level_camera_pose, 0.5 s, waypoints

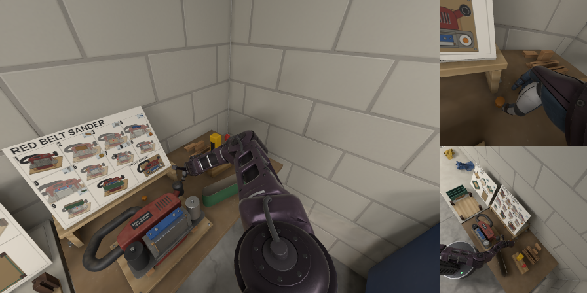R -183 607 567, -42 91 -2, -5 0 100, 20, tips 12 16 104, 13 62 105, 5 36 63, -8 34 55, -17 33 50. Base. Head -58 37. Camera 658, 0 60 80, 100 0 0
R454652392458591498495500600020t500500500i500500500m500500500r500500500l500500500 B500500500 E500500

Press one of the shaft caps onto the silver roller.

R451659391458591498495500600019l499499500 B500499500
